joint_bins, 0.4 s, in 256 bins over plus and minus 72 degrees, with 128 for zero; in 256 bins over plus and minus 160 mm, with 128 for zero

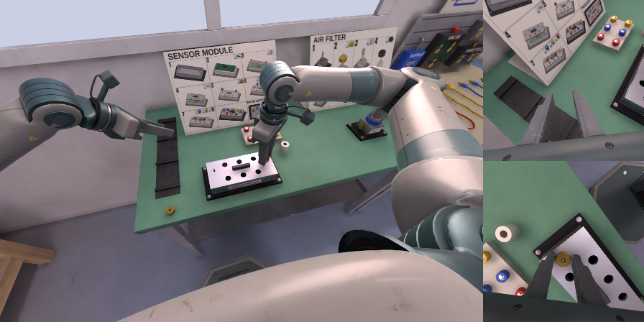R joints 81 46 -79 132 -92 98 -136, 450 -198 915, 0 0 -100, -66 75 0, 32. L joints 69 47 -61 127 -111 72 26, 590 101 988, 42 -51 -75, -77 -64 0, 34. Torso joints 659. Camera 126 -21 1376, 57 -17 -80, -28 -96 0

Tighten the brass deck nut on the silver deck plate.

128 128 128 128 128 128 129 1 128 128 128 128 128 128 128 67 128
